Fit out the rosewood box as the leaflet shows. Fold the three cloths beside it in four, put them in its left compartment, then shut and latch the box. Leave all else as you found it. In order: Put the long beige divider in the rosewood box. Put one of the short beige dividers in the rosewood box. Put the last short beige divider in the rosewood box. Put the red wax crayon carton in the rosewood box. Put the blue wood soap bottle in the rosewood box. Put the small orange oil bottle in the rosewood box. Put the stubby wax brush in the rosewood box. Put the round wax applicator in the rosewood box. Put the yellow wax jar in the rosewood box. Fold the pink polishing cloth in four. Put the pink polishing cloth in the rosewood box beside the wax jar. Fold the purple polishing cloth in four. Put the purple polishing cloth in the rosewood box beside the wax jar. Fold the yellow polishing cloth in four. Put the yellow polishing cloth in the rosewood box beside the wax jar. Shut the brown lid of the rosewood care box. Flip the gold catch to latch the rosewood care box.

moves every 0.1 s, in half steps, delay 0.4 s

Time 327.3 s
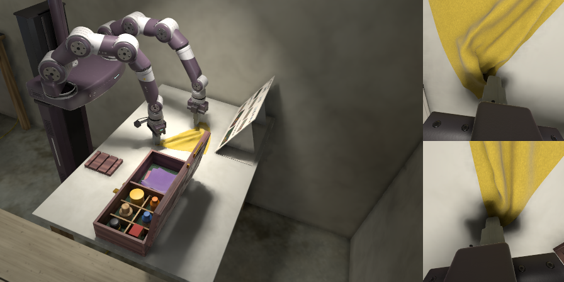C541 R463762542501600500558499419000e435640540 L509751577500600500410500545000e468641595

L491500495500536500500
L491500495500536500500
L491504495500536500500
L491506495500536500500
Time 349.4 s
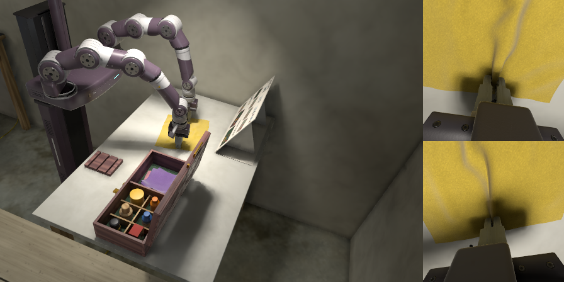C541 R489762539500600500599500487002e442654538 L497761593500600500401500513010e471640601

L498506500500500498497
L498506500500500498497
hold
hold
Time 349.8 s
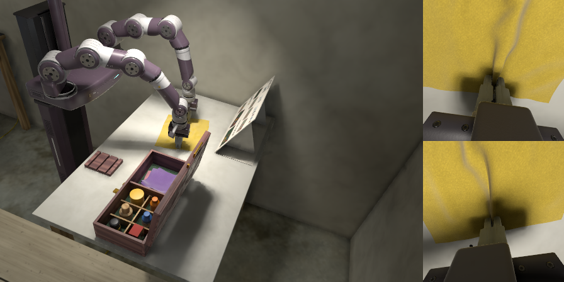C541 R489762539500600500599500487002e442654538 L497761593500600500401500513009e471640601

L498506500498500500497
hold
hold
hold
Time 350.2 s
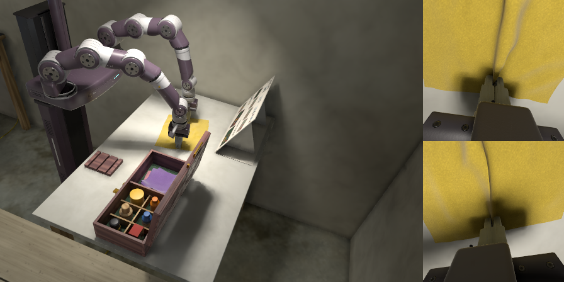C541 R489762539500600500599500487002e442654538 L497761593500600500401500513005e471640601

hold
L498506500500500500508
hold
hold
hold
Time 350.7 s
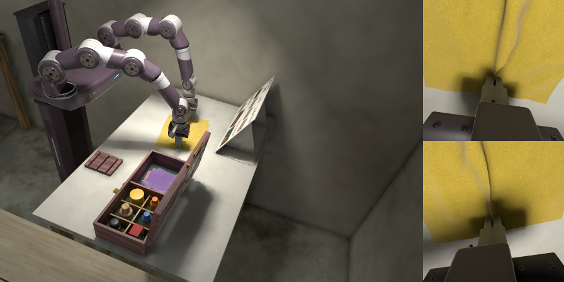C541 R489762539500600500599500487002e442654538 L497761593500600500401500512002e471640601

hold
R498502500500500500504 L498506500500500500504
hold
hold
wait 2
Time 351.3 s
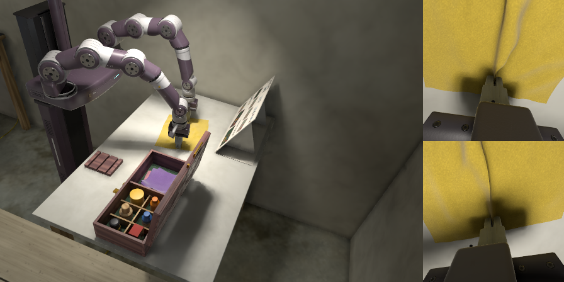C541 R489762539500600500599500487002e442654538 L497761593500600500401500512003e471640601

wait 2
R498500500 L498502500
R498496498 L498500500
R498488498 L498492500
R498480500 L500484498500502500500
R496474501 L500476498
R496472499500502500500 L498472498
R498468498 L500468498500502500500
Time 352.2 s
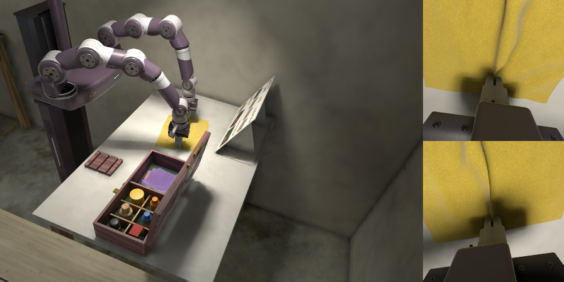C541 R489762539500600500599500487002e442654538 L497761593500600500401500512002e471640601

R500464498500502500500 L504464497
R499458496500502500500 L504460497500502500500
R501454496500504500500 L505454495500504500500
R501454494500506500500 L509452493500506500500
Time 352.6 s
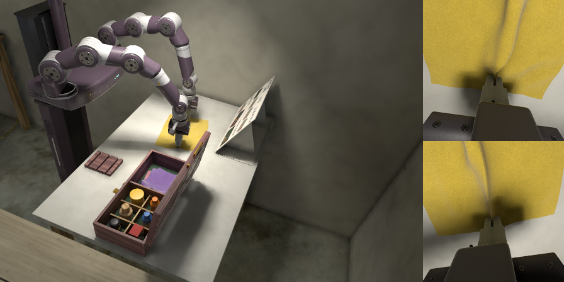C541 R489758539500600500599500486002e441649538 L497757593500600500401500513002e470636601

R503454491500506500500 L513454490500506500500
R504454489500506500500 L518456487500506500500
R506456489500508500500 L522456485500508500500
R506458489500510502500 L524456482500508500500
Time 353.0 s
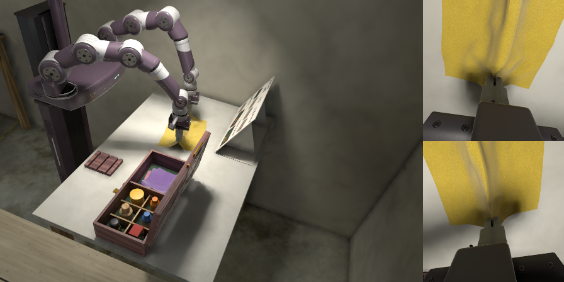C541 R490749538500600500599500485002e439643537 L499748592500600500401500515002e467630602

R508458487500510500500 L524458482500510500500
R508458487500508500500 L524460484502510500500
R506460487500508500500 L524462484502508500500
R508464487500510500500 L526466482500508500500
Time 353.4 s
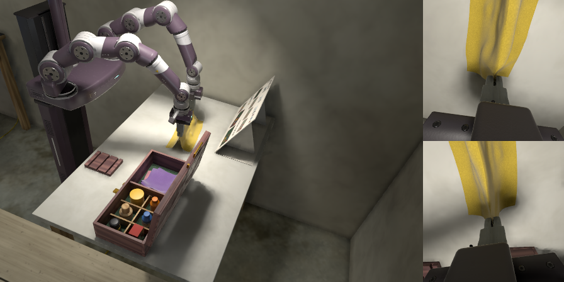C541 R491740536501600500598499480002e438637536 L502739590500600500402500520002e465625602

R508470485500510500500 L525470480500510500500
R508474487500510500500 L526472482500510500500
R508476487500508500500 L524476482500508500500
R504482489500506500500 L516484487500506498500
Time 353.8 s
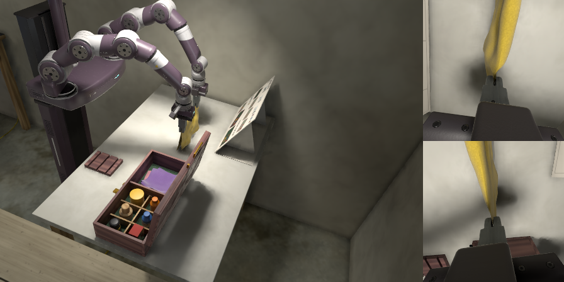C541 R493732534500600500596500473002e436633535 L508731586500600500404500526002e463623601

R503488493 L511488490500504498500
R500494498500502500500
hold
hold
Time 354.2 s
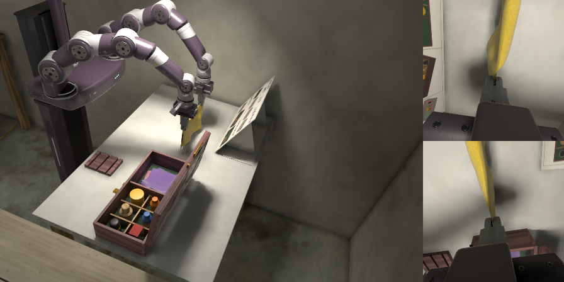C541 R496726531500600500594500467002e436632533 L513725583499600500406499533002e464624600

hold
hold
hold
hold
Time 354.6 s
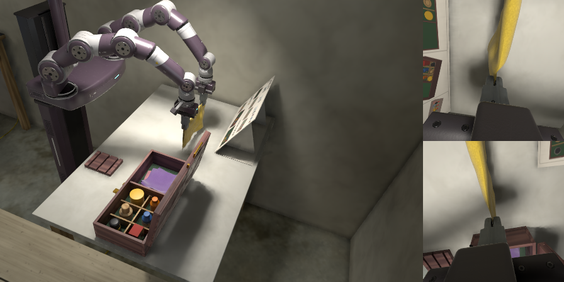C541 R496725530500600500594500465002e436631533 L515724581500600500406500534002e464624600

hold
hold
hold
hold
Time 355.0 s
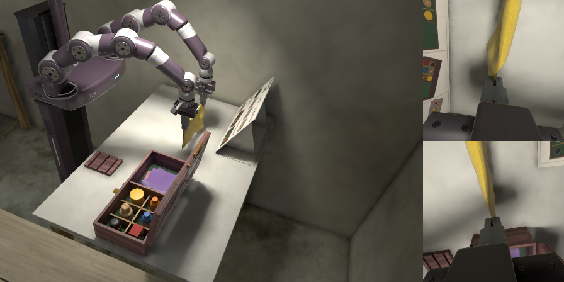C541 R496725530500600500594500465002e436632533 L515724581500600500406500534002e464624600

hold
hold
hold
hold
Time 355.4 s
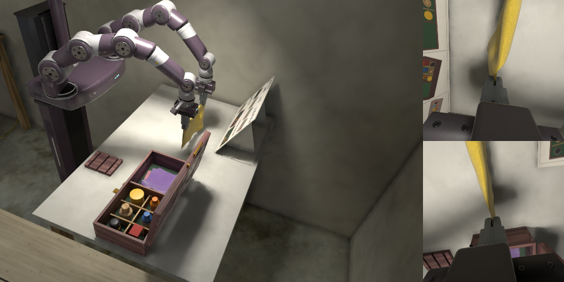C541 R496725530500600500594500465002e436632533 L515724581500600500406500534002e464624600

hold
R494500501 L494500501
R488504502 L488504504
R479510505 L479510505
R471514508 L471514508
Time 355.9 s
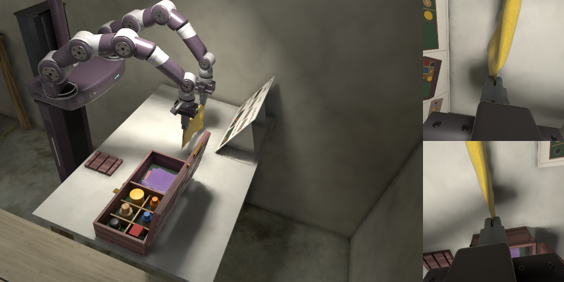C541 R496725530500600500594500465002e436632533 L515724581500600500406500534002e464624600

R465518511 L467516509
R465518511 L465518511
R463520512 L461520512
R461522512 L460520514
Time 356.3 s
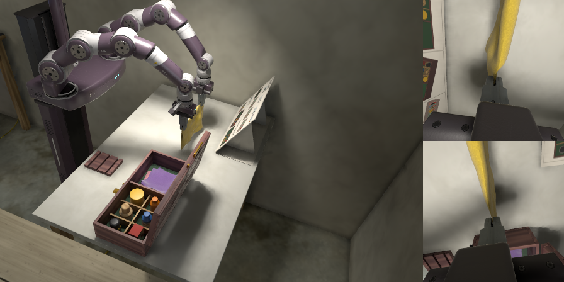C541 R494727531500600500594500465002e435631533 L512726582500600500406500534002e463623600

R460522514 L460520514
R458522514 L458520514
R458522514 L456522515
R458522514 L456522515
